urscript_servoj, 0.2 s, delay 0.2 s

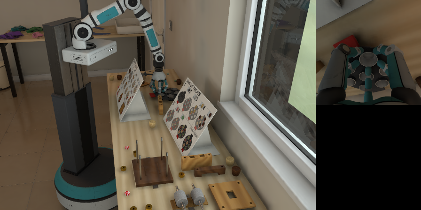R joints -37 55 105 0 19 -13, 448 289 885, 0 0 -100, 64 77 0, 49, tips 0 -33 146, 31 -10 147, 20 26 146, -19 26 146, -31 -11 146. Torso joints 872. Base. Camera 1280 -1492 1773, -38 80 -46, 91 42 0
servoj([-0.6396, 0.9680, 1.8411, -0.0069, 0.3304, -0.2319])
rq_move(176)
set_thumb([0.000, -0.033, 0.146])
set_index([0.031, -0.010, 0.147])
set_middle([0.020, 0.026, 0.146])
set_ring([-0.019, 0.026, 0.146])
set_little([-0.031, -0.011, 0.146])
set_torso([0.872])
set_base([0.000, 0.000, 0.0000])

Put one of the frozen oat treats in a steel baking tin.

servoj([-0.6460, 0.9275, 1.8651, -0.0067, 0.3466, -0.2255])
rq_move(170)
set_thumb([0.000, -0.034, 0.146])
set_index([0.033, -0.011, 0.147])
set_middle([0.020, 0.028, 0.146])
set_ring([-0.020, 0.028, 0.146])
set_little([-0.032, -0.011, 0.146])
